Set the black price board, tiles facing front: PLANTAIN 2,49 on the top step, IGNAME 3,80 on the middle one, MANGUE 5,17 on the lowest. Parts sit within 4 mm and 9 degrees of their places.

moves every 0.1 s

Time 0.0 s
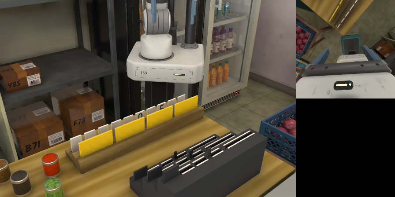C529 R520566497500600500401500513110e508488586

hold
B500500494
B500500480
B501500459
R499500500 B501500438
B500500423
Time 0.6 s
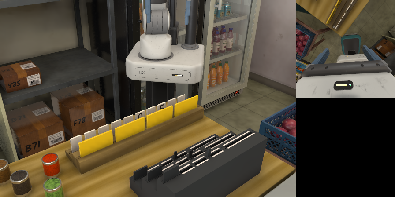C529 R514566496500600500402500519110e507488586

R499500500 B500500415
B500499417
B501498429
B499499449
B502498466
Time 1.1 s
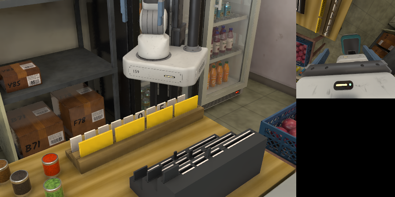C529 R495566497500600500407500536110e505488587

B509497472
B520497468
B529498462
B538498453
B544498445
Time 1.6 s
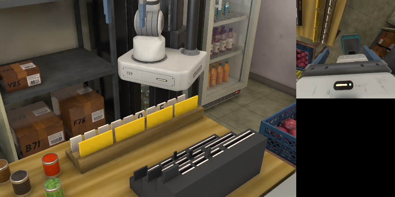C529 R480566490500600500411500545110e498488578

B548497437
B551497431
B552496428
B550495428
B546495431
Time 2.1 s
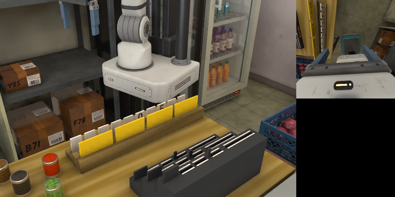C529 R451566475500600500420500559110e482488557

B541494441
B534492457
B525492472
B515491489
R503499500 B506489502
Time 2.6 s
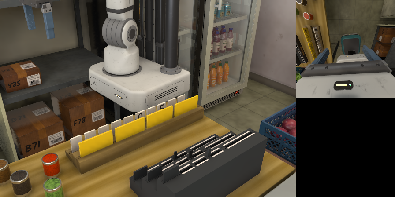C529 R422566470501600500432500573110e470488546

hold
hold
hold
hold
R504504494500500500460 B500500500
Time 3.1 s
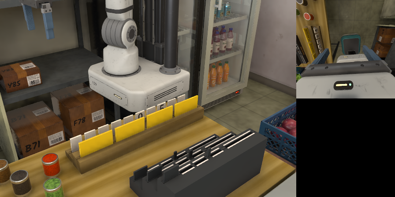C529 R422566469500600500432500573110e470488546

R510509488500500500460
R517517477500500500460
R523522470500501500460
R528526465500502500460
R529528461499502500460
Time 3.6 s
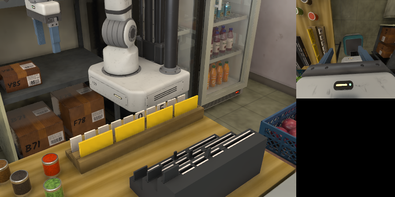C529 R432575457500600501433500574076e467488538

R530529459499502500460
R531529459499502500467
R531529459500502499500
R531530460500502499500
R531530460499503500500
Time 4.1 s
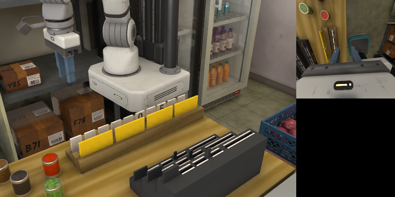C529 R446588439500600501435499576035e465492519

R530531460
R529532461499502500500
R527536463500502499500
R525540467499502499500
R521543473
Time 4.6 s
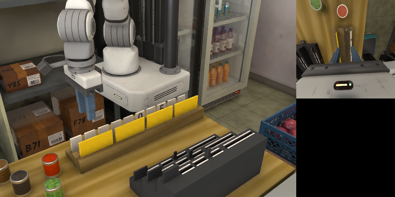C529 R462607418500600501438500579034e468501498

R513541483499501500500
R506536491
R501528498
R500519500
R500510500
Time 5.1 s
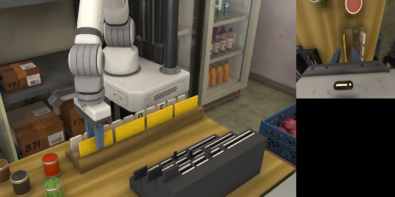C529 R466623414500600500439500579034e469508487

hold
hold
hold
hold
R500499500500500500466
hold
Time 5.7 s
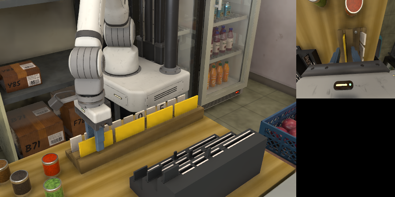C529 R466625414500600500439500579030e468509486

hold
hold
hold
hold
hold
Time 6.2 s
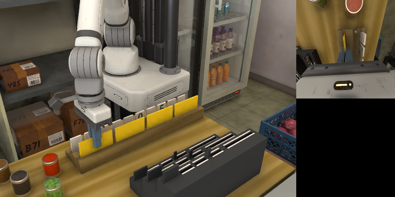C529 R466625414500600500439500579004e469509486

hold
R500499500
R500493500
R500485500
R501474500
R503466500
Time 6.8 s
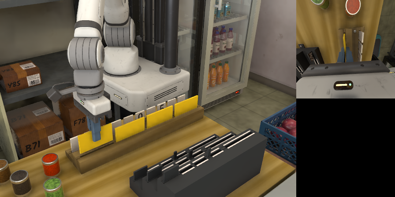C529 R466617413500600500439500579004e469507489

R509456499
R517452498
R530455495
R540463493
R549475492
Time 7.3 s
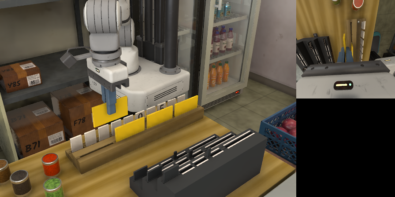C529 R480596412500600500439500579004e473502497

R553483492
R555491491
R556494491
R556496491
R556495491
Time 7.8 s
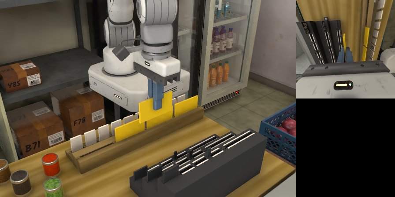C529 R508592408500600500439500579004e484505494

R556495491
R556495491
R557495491
R556496491
R556498491
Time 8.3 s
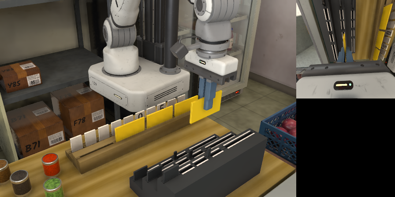C529 R536590404500600500439500579004e497512487

R554501491
R546506492
R536512494
R520515497
R509515499
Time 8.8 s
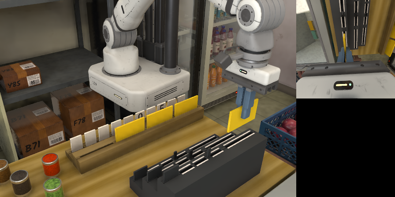C529 R555594401500600500439500579004e509523481

R501509500
hold
R500500500
hold
hold
R499507500500501500500
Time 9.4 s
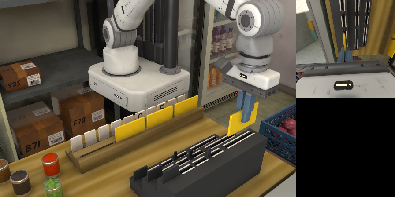C529 R555596401500600500439500579004e509524480

R498515499
R498519499
R499518499
R500515500
R500513500
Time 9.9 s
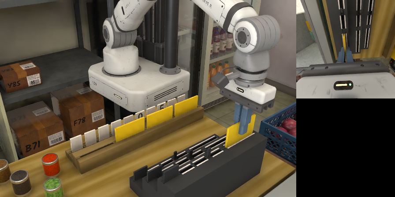C529 R555605400500600500440500580004e510526479

R500510500
R500508500
hold
hold
R500503501500500500513
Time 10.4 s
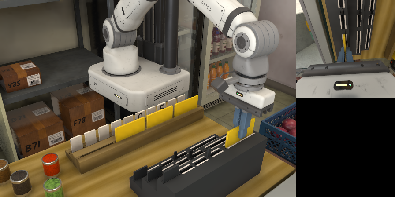C529 R555607400500600500440500580004e510526479

hold
hold
hold
R500498500500500500507
R500491499
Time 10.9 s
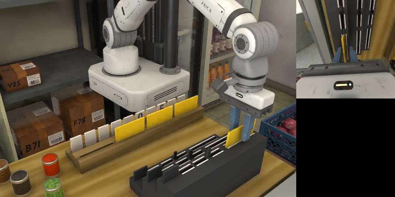C529 R555607401500600500440500580024e510526479

R499484500
R495477506
R489476513
R480483523
R471493532
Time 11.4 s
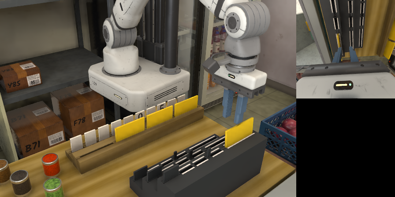C529 R549598407500600500440500580024e506518484

R466503539
R464508542
R463512543
R463512542
R463512542
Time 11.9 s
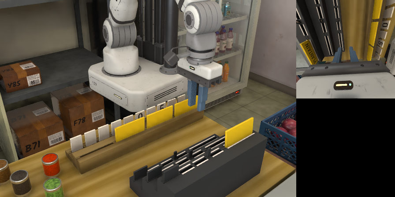C529 R530603428501600499440501580024e494503500

R464512542
R464512542
R464513542
R464515541
R465519540
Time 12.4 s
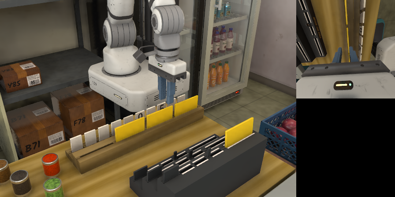C529 R511610448501600499440501580024e485494515

R468526536
R473532530
R483534519
R492532510
R497526504
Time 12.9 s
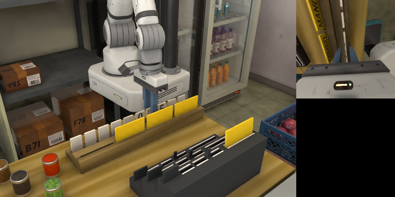C529 R501626459500600500440500580024e482494515

R499519501
R500510500
hold
hold
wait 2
R500500500500500500476
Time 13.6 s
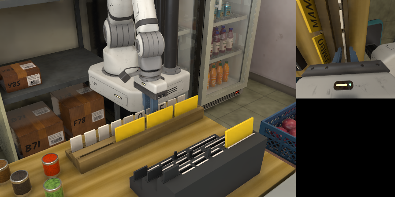C529 R501630459500600500440500580024e484496511

hold
hold
hold
hold
hold
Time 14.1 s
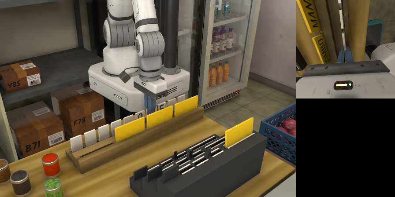C529 R501630459500600500440500580004e484496511

R500495500
R500488500
R500478499
R500467499
R502457495
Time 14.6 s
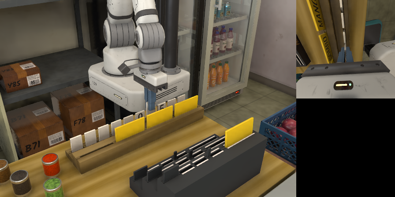C529 R501622459500600500440500580004e481493517

R505449490
R509448481
R514451472
R519461463
R523472455
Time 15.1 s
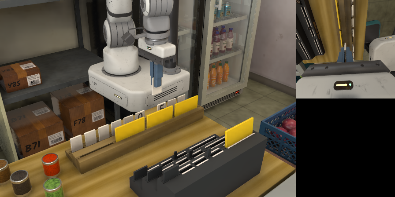C529 R506599451500600500440500580004e480491523

R525483449
R526490447
R526493446
R527494446
R527494446
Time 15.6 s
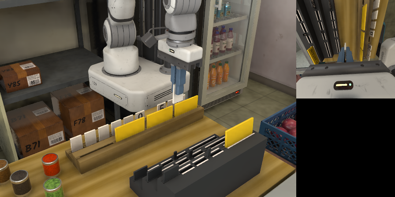C529 R519591425500600500440500580004e489500503

R527494447
R526495447
R526497447
R524502450
R521507458
